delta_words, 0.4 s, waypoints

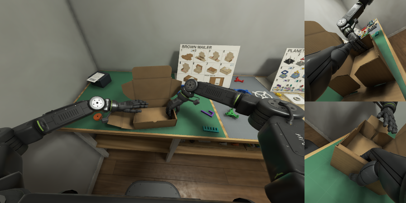R 123 502 349, 5 97 -23, -99 3 -11, 4, tips 13 33 103, 18 49 105, 4 49 104, -10 51 101, -24 49 92. L -93 470 334, 46 89 2, -84 44 -30, 25, tips 47 -87 62, 23 -120 81, 4 -129 86, -15 -122 82, -34 -103 72. Base. Head 2 47. Camera 526, 0 73 68, 100 0 0

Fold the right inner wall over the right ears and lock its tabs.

R down 18 near 2 tipnear 3 tipright 1 close 4t500512496i499493498m500497500r500499500l501499500 L left 104 up 57 near 3 tipaway 2 ccw 7 tipleft 9 close 1t499500500i500500500m500500500r500500500l500501501 B500500500
